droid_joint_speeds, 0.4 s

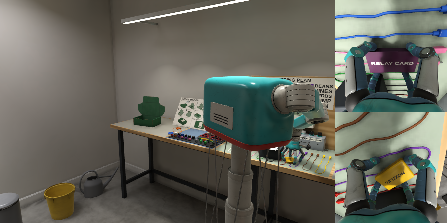R joints 77 -7 -100 42 92 -63 -80, 439 69 863, 0 0 -100, -82 57 0, 70, tips 0 -41 123, 44 0 123, 0 43 123, -44 0 123. L joints 36 55 -57 96 -118 75 115, 413 327 866, 0 -1 -100, 34 94 -1, 82, tips 0 48 123, 48 0 123, 0 -47 123, -47 0 123. Torso joints 586. Base. Camera -755 -943 1454, 35 92 -20, 93 -36 -2

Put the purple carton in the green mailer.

[0.00, -0.01, 0.00, -0.01, 0.00, 0.00, 0.00, 0.49, 0.000, 0.016, 0.000, 0.001, 0.000, 0.003, 0.000, 0.001, 0.003, -0.001, 0.000, 0.003, 0.09, 0.16, 0.11, 0.25, 0.15, 0.19, 0.08, 0.50, 0.000, -0.029, -0.002, -0.040, 0.000, -0.007, 0.000, 0.040, -0.007, 0.038, 0.000, -0.007, 0.000, 0.000, 0.000, 0.000]
